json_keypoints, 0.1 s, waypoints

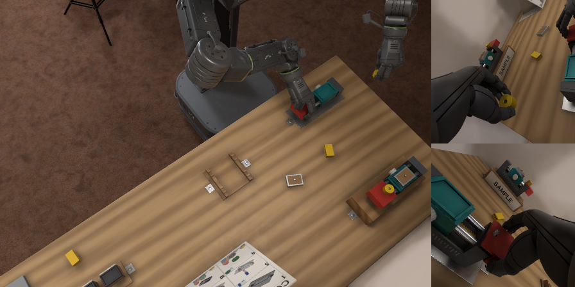R 486 -94 872, 18 -9 -98, 98 1 18, 52, tips 12 8 104, 20 72 105, 6 73 105, -9 36 47, -18 35 43. L 560 131 958, 11 -4 -99, -76 64 -11, 17, tips 13 -25 105, 20 -55 105, 5 -54 105, -8 -36 47, -18 -35 43. Base. Camera 789 -659 1955, -31 23 -92, 59 80 0
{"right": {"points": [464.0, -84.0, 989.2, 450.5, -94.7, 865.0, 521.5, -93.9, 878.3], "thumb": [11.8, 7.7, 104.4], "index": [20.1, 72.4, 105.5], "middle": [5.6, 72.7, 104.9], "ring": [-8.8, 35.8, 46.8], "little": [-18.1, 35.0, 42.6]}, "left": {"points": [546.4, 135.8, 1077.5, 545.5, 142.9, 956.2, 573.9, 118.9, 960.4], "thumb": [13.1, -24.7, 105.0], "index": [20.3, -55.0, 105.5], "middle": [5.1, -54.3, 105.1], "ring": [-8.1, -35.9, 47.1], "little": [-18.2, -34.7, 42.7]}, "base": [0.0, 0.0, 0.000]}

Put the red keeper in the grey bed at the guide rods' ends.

{"right": {"points": [463.7, -83.8, 983.5, 457.2, -94.4, 860.6, 514.1, -93.9, 871.3], "thumb": [11.8, 20.7, 103.5], "index": [19.1, 66.1, 105.4], "middle": [5.4, 65.6, 104.0], "ring": [-8.9, 36.0, 46.4], "little": [-17.5, 34.0, 43.6]}, "left": {"points": [545.6, 135.5, 1077.5, 551.0, 137.9, 957.0, 568.4, 123.1, 959.7], "thumb": [14.0, -38.6, 101.0], "index": [19.0, -46.9, 103.3], "middle": [5.1, -49.5, 103.3], "ring": [-8.2, -34.2, 48.3], "little": [-17.6, -33.7, 43.6]}, "base": [-0.6, -0.4, 0.000]}
